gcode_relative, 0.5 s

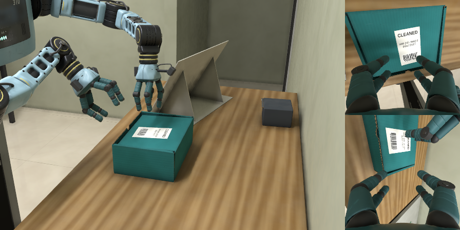R 441 -31 207, 71 1 -70, 70 0 71, 60, tips 19 -38 131, 19 38 131, -19 38 131, -19 -39 131. L 521 99 172, 6 -20 -98, -14 -97 19, 54, tips 19 35 131, 19 -34 131, -19 -34 131, -19 34 131. Base. Camera 888 -994 636, -23 89 -40, 97 26 1

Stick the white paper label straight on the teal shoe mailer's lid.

T1 G91 G1 X0.0 Y0.5 Z0.0 A0.0 B0.0 C0.0 S60.9
T2 G91 G1 X-0.1 Y9.4 Z7.8 A-2.0 B0.1 C0.1 S55.2
